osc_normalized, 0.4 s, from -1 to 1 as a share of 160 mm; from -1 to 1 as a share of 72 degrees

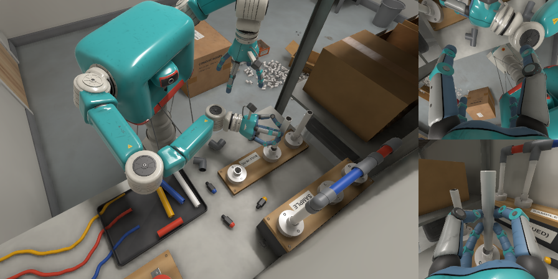R 605 -57 1008, 97 25 -1, 17 -69 -71, 23, tips 0 -18 121, 19 0 121, 0 19 121, -18 0 121. L 419 -1 1116, 0 0 -100, 0 -100 0, 126, tips 0 73 123, 73 0 123, 0 -73 123, -73 0 123. Base. Camera 606 -535 1580, -26 49 -83, 86 50 3

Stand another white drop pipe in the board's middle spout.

[0.006, 0.003, -0.036, 0.000, 0.000, 0.000, 0.87, 0.000, 0.000, 0.000, 0.000, 0.000, 0.000, 0.000, 0.000, 0.000, 0.000, 0.000, 0.000, 0.000, 0.000, 0.000, 0.000, 0.000, 0.000, -1.00, 0.000, 0.000, 0.000, 0.000, 0.000, 0.000, 0.000, 0.000, 0.000, 0.000, 0.000, 0.000, 0.000, 0.000, 0.000]
